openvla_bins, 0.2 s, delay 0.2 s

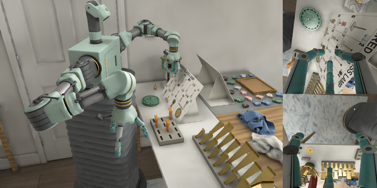R -59 169 927, 3 87 49, 28 -47 83, 142, tips 0 -82 147, 71 41 147, -71 41 147. L 223 -162 1719, 5 86 51, 42 -48 77, 31, tips 0 24 147, 21 -12 146, -21 -12 146. Base. Camera 969, -3 -87 -49

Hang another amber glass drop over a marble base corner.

128 128 128 128 128 128 255 128 128 128 128 128 128 128 128 128 123 158 107 127 125 126 56 128 128 128 128 128 128 128 128 128 128 128 128
